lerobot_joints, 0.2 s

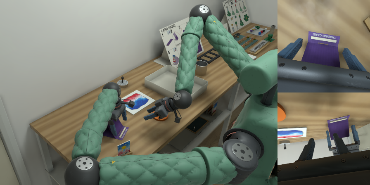R joints 124 16 -113 140 -129 75 -61, 548 99 104, 74 22 -63, -28 96 0, 51. L joints 105 52 -101 117 107 -87 76, 650 204 50, -16 -5 -99, -22 98 -2, 110. Torso joints 458. Base. Camera 5 981 966, 46 -67 -58, -82 -57 1
{"right_j1.pos": 124.5, "right_j2.pos": 16.1, "right_j3.pos": -112.9, "right_j4.pos": 139.7, "right_j5.pos": -128.9, "right_j6.pos": 74.8, "right_j7.pos": -60.8, "right_grip.pos": 46, "left_j1.pos": 104.6, "left_j2.pos": 51.8, "left_j3.pos": -101.5, "left_j4.pos": 117.2, "left_j5.pos": 107.0, "left_j6.pos": -87.2, "left_j7.pos": 76.4, "left_grip.pos": 100, "t1.pos": 457.7, "forward.pos": 0.0, "left.pos": 0.0, "turn_left.pos": 0.0}

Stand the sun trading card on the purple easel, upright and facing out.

{"right_j1.pos": 124.6, "right_j2.pos": 16.2, "right_j3.pos": -112.8, "right_j4.pos": 139.6, "right_j5.pos": -128.6, "right_j6.pos": 74.8, "right_j7.pos": -60.9, "right_grip.pos": 46, "left_j1.pos": 108.6, "left_j2.pos": 53.1, "left_j3.pos": -99.3, "left_j4.pos": 120.2, "left_j5.pos": 106.4, "left_j6.pos": -88.9, "left_j7.pos": 71.6, "left_grip.pos": 100, "t1.pos": 455.5, "forward.pos": 0.0, "left.pos": -0.2, "turn_left.pos": 0.0}
